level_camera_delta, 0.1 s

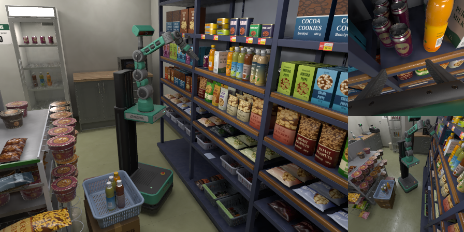R 181 253 2114, 67 70 25, 35 0 -94, 95. Camera 1698, 0 35 94, 100 -1 0

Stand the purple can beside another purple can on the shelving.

R480500492500500501505
